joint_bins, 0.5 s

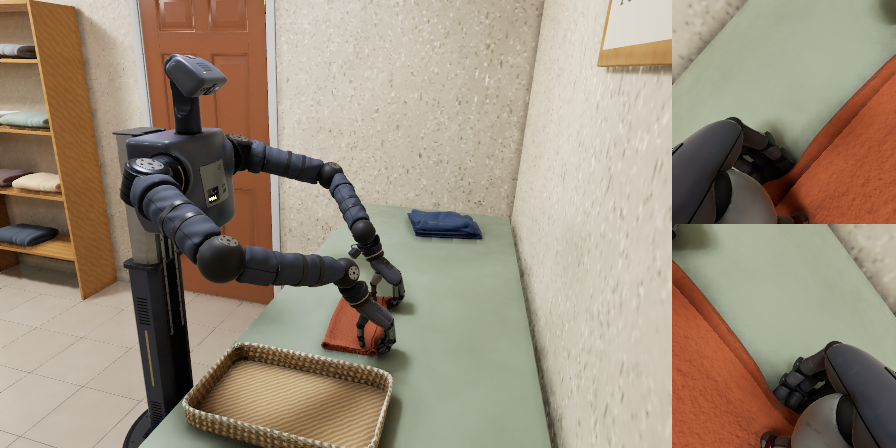R joints 72 31 -96 80 56 -49 42, 613 -122 19, -12 -5 -99, 93 33 -13, 30, tips 15 23 125, 21 68 126, 4 67 125, -13 67 122, -27 72 109. L joints 74 29 -100 83 50 -53 60, 602 106 19, -12 2 -99, -98 18 12, 37, tips 15 -19 125, 21 -70 126, 4 -71 125, -12 -71 122, -28 -75 110. Torso joints 719. Base. Camera 783 -1121 691, -25 91 -33, 96 27 2

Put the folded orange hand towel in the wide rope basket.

127 131 128 134 125 127 131 26 127 134 128 128 121 128 128 122 128 128 122 128 128 122 128 130 130 124 133 126 129 133 46 129 122 128 128 136 128 128 134 128 128 136 128 128 134 128 129 128 128 128
